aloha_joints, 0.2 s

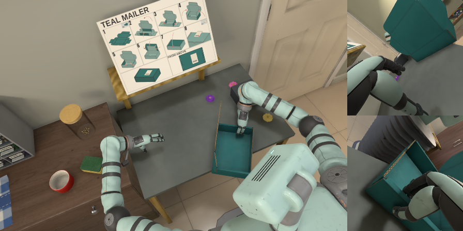R joints 64 40 -39 71 143 -129 -59, 521 -166 806, 6 8 -100, -80 60 0, 19, tips 13 23 104, 17 56 105, 3 54 105. L joints 57 58 -33 70 152 -92 -50, 573 247 881, 3 -38 -93, -5 93 -38, 81, tips 13 11 103, 18 -89 104, 3 -90 106. Torso joints 178. Base. Camera 41 224 1876, 54 -10 -84, -35 -93 -12
[0.999, 1.017, -0.572, 1.215, 2.658, -1.610, -0.869, 1.00, 0.013, 0.011, 0.103, 0.018, -0.089, 0.104, 0.003, -0.090, 0.106, 1.120, 0.694, -0.685, 1.244, 2.500, -2.248, -1.035, 0.24, 0.013, 0.023, 0.104, 0.017, 0.056, 0.105, 0.003, 0.054, 0.105, 0.178, 0.000, 0.000, 0.000]

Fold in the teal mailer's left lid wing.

[0.999, 1.017, -0.572, 1.215, 2.658, -1.610, -0.869, 1.00, 0.013, 0.010, 0.104, 0.018, -0.088, 0.104, 0.003, -0.090, 0.106, 1.120, 0.694, -0.685, 1.244, 2.500, -2.248, -1.035, 0.14, 0.013, 0.027, 0.104, 0.017, 0.052, 0.105, 0.003, 0.049, 0.105, 0.178, 0.000, 0.000, 0.000]
